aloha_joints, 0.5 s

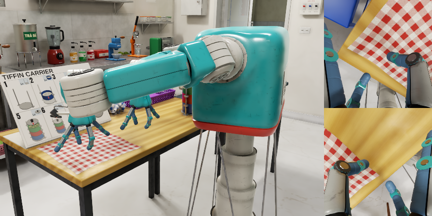R joints 80 11 -76 88 77 -88 -69, 370 51 77, 1 -1 -100, -94 33 -1, 45, tips 0 -29 123, 92 0 112, 0 29 123, -92 0 112. L joints 58 61 -61 103 -101 85 32, 452 293 73, 1 -1 -100, 94 -35 1, 44, tips 0 29 123, 94 0 111, 0 -29 123, -94 0 111. Torso joints 426. Base. Camera -159 1006 469, 40 -87 -29, -91 -42 0
[1.012, 1.071, -1.062, 1.805, -1.770, 1.484, 0.558, 0.35, 0.000, 0.029, 0.123, 0.094, 0.000, 0.111, 0.000, -0.029, 0.123, -0.094, 0.000, 0.111, 1.404, 0.201, -1.328, 1.542, 1.348, -1.531, -1.203, 0.35, 0.000, -0.029, 0.123, 0.092, 0.000, 0.112, 0.000, 0.029, 0.123, -0.092, 0.000, 0.112, 0.426, 0.000, 0.000, 0.000]

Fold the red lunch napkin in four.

[1.011, 1.079, -1.060, 1.821, -1.769, 1.485, 0.566, 0.36, 0.000, 0.029, 0.123, 0.097, 0.000, 0.108, 0.000, -0.030, 0.123, -0.097, 0.000, 0.108, 1.406, 0.202, -1.327, 1.554, 1.347, -1.534, -1.193, 0.35, 0.000, -0.029, 0.123, 0.095, 0.000, 0.109, 0.000, 0.029, 0.123, -0.095, 0.000, 0.109, 0.426, 0.097, -0.001, 0.028]
